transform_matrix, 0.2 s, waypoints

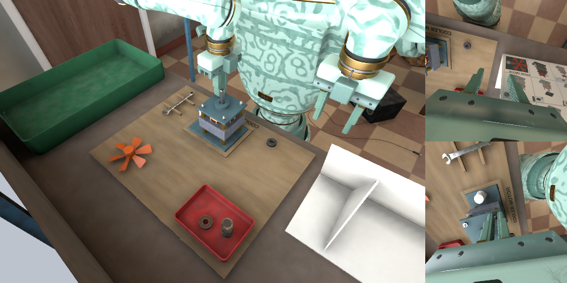R 361 -33 951, 0 0 -100, -100 6 0, 9. L 352 260 1012, 0 0 -100, -1 100 0, 52. Base. Camera 777 321 1375, -47 -44 -76, -66 75 -3
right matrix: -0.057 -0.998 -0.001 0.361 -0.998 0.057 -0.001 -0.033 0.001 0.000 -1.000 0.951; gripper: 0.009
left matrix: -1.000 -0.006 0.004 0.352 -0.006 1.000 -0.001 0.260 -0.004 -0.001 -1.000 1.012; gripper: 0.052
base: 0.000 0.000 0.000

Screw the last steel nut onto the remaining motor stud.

right matrix: -0.056 -0.998 -0.001 0.361 -0.998 0.056 0.000 -0.033 0.001 0.001 -1.000 0.951; gripper: 0.024
left matrix: -1.000 -0.006 0.004 0.352 -0.006 1.000 -0.001 0.260 -0.004 -0.001 -1.000 1.011
